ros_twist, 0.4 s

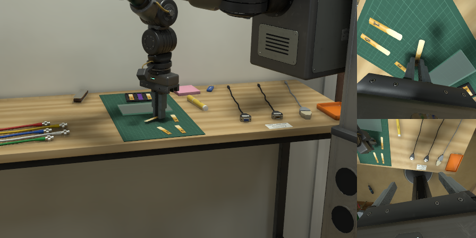R 315 -35 306, 0 0 -100, 0 -100 0, 110. L 478 190 17, 0 0 -100, 98 19 0, 11. Base. Camera -847 1077 555, 77 -55 -33, -58 -81 1

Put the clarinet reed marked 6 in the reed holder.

right_twist: {linear: {x: 0.000, y: 0.000, z: 0.000}, angular: {x: 0.00, y: 0.00, z: 0.00}}
right_gripper: {position: 0.110}
left_twist: {linear: {x: 0.006, y: -0.001, z: 0.030}, angular: {x: -0.01, y: 0.00, z: 0.46}}
left_gripper: {position: 0.008}
cmd_vel: {linear: {x: 0.000, y: 0.000}, angular: {z: 0.000}}
